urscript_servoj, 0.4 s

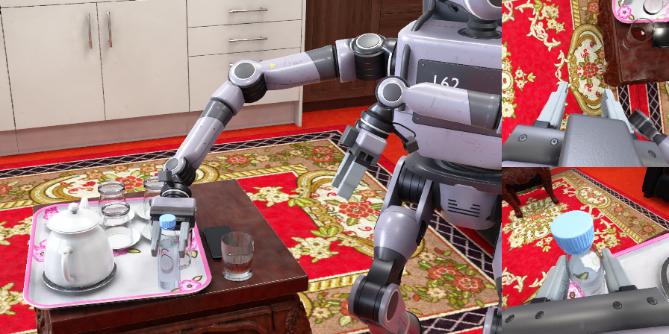R joints 66 65 -103 58 18 29 -116, 579 -499 99, 82 35 -46, 40 -91 2, 48. L joints 92 -8 -84 73 -107 74 -160, 473 -157 275, 34 -32 -89, -87 -47 -16, 52. Torso joints 190. Camera 1750 272 908, -82 -40 -41, -44 90 1
servoj([1.1448, 1.1385, -1.8000, 1.0123, 0.3142, 0.5073, -2.0160]) # right
rq_move(125) # right
servoj([1.5993, -0.1412, -1.4683, 1.2826, -1.8734, 1.2966, -2.7974]) # left
rq_move(114) # left
set_torso([0.190])

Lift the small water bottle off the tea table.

rq_move(141) # right
